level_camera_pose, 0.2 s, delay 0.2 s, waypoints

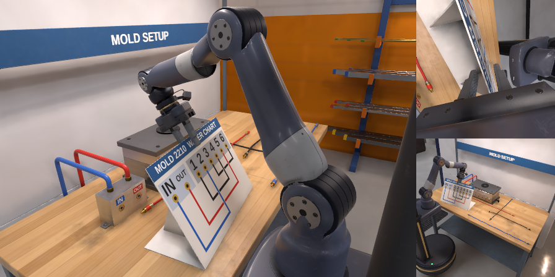R -60 344 770, 47 85 -22, 78 -52 -35, 34. Base. Camera 588, -1 39 92, 100 3 0
R485586443547585478578448465034 B500500500

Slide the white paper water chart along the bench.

R485586443547585478578448465000
